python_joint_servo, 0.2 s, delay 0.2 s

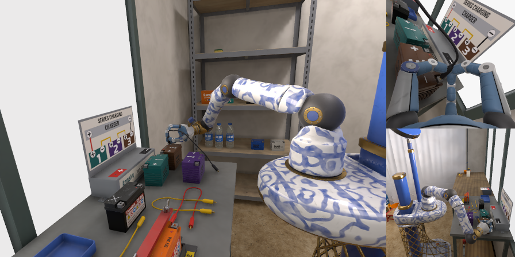R joints 49 72 -13 67 93 99 -55, 568 -313 114, 76 65 -7, 65 -75 9, 7, tips 0 -15 131, 8 6 131, -7 6 131. Torso joints 518. Base. Camera 392 566 393, 5 -97 -26, -100 -4 -4
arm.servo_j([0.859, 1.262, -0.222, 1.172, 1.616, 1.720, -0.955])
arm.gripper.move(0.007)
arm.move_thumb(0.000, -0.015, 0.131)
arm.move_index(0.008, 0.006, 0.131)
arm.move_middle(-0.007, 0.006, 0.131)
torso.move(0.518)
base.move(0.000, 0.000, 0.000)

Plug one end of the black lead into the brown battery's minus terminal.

arm.servo_j([0.852, 1.252, -0.234, 1.177, 1.603, 1.703, -0.901])
arm.gripper.move(0.000)
arm.move_thumb(0.000, -0.002, 0.122)
arm.move_index(0.004, -0.006, 0.123)
arm.move_middle(-0.007, -0.003, 0.128)
